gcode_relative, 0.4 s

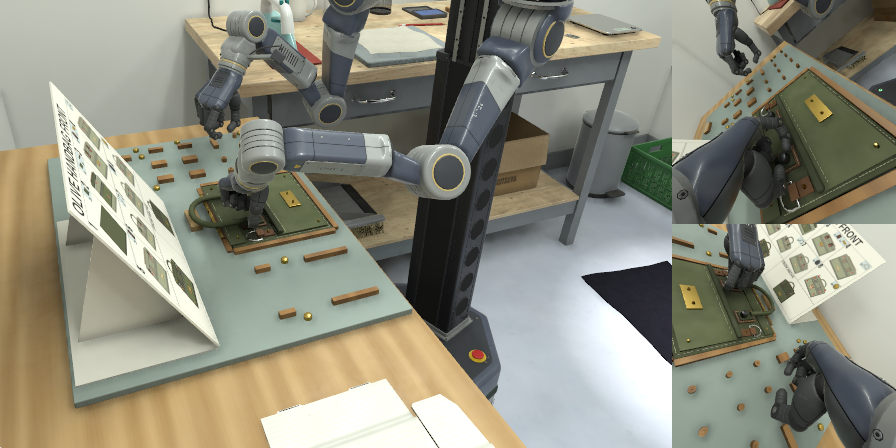R 400 -274 72, -1 0 -100, 96 26 0, 11, tips 17 28 106, 18 66 108, 6 43 74, -10 40 66, -22 39 59. L 512 -29 23, -1 0 -100, 34 94 -1, 4, tips 7 -33 106, 29 -60 108, 7 -45 70, -10 -42 62, -22 -41 56. Base. Camera 1077 736 640, -60 -58 -55, -72 70 4

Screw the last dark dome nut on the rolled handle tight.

T1 G91 G1 X0.0 Y0.0 Z0.0 A0.0 B0.0 C0.0 S11.5
T2 G91 G1 X0.0 Y0.0 Z0.0 A0.0 B0.0 C0.0 S7.5
T2 M100 (thumb) 9.8 0.1 -0.8
T2 M100 (index) -8.6 0.3 -0.7
